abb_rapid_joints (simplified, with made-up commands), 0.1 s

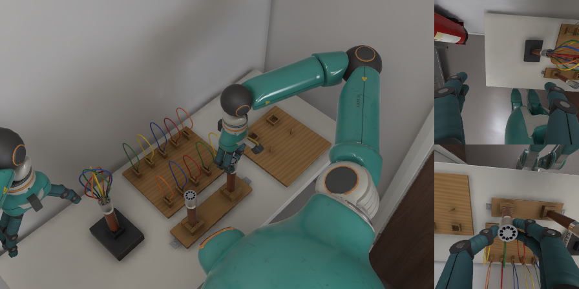R joints 82 84 -64 132 -84 85 150, 349 -249 170, 1 1 -100, -12 99 1, 21, tips 0 -20 145, 12 18 146, -12 18 146. L joints 113 71 -71 103 -67 102 -31, 430 209 352, 2 1 -100, 0 -100 -1, 126, tips 0 75 145, 12 -74 147, -12 -74 147. Torso joints 471. Base. Camera -105 275 1155, 42 -43 -80, -72 -70 0
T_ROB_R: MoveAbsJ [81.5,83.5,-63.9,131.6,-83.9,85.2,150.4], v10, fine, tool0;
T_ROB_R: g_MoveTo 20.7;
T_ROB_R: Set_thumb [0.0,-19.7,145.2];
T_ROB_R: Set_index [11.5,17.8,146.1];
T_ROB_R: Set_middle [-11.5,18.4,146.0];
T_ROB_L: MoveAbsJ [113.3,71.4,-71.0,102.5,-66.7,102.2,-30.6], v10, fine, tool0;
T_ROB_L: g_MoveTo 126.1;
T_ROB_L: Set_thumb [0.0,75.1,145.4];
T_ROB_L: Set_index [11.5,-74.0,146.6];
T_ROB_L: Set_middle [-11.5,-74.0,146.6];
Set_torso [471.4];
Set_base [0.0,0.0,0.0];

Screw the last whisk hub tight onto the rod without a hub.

T_ROB_R: MoveAbsJ [81.5,83.5,-63.9,131.5,-83.9,85.2,151.3], v10, fine, tool0;
T_ROB_R: g_MoveTo 17.6;
T_ROB_R: Set_thumb [0.0,-20.6,145.2];
T_ROB_R: Set_index [11.5,18.9,146.1];
T_ROB_R: Set_middle [-11.5,19.4,146.0];
T_ROB_L: MoveAbsJ [113.3,71.4,-71.0,102.5,-66.7,102.2,-30.7], v10, fine, tool0;
Set_base [-0.1,-0.2,0.0];
